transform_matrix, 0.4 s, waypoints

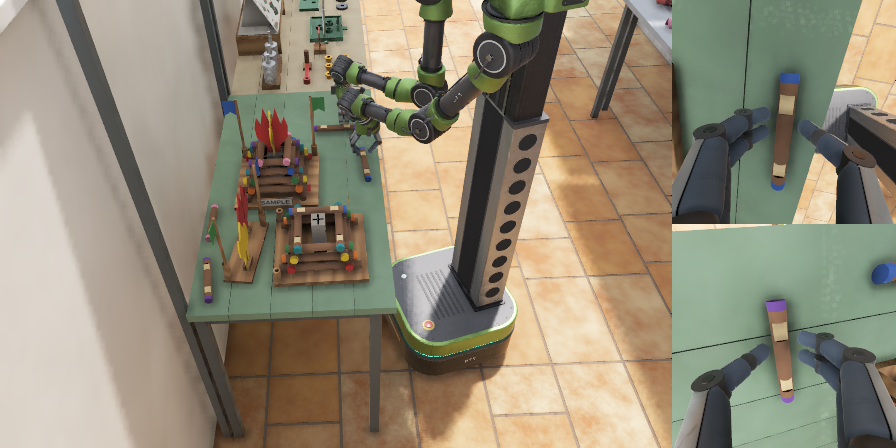R 293 -488 874, 5 19 -98, 29 94 19, 30, tips 0 -24 145, 12 23 146, -12 23 147. L 281 -275 872, 8 -12 -99, -98 18 -10, 30, tips 0 24 145, 12 -23 147, -12 -23 147. Base. Camera 822 1360 2203, -18 -69 -71, -96 28 -4
right matrix: -0.957 0.285 0.053 0.293 0.290 0.939 0.185 -0.488 0.003 0.193 -0.981 0.874; gripper: 0.030; thumb: 0.000 -0.024 0.145; index: 0.012 0.023 0.146; middle: -0.012 0.023 0.147
left matrix: -0.189 -0.979 0.080 0.281 -0.976 0.179 -0.122 -0.275 0.105 -0.101 -0.989 0.872; gripper: 0.030; thumb: 0.000 0.024 0.145; index: 0.012 -0.023 0.147; middle: -0.012 -0.023 0.147
base: 0.000 0.000 0.000

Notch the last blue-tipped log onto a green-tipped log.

right matrix: -0.957 0.287 0.054 0.293 0.292 0.939 0.184 -0.488 0.002 0.192 -0.981 0.874; index: 0.012 0.022 0.146
left matrix: -0.190 -0.979 0.074 0.282 -0.977 0.181 -0.117 -0.274 0.101 -0.094 -0.990 0.835; index: 0.012 -0.022 0.146
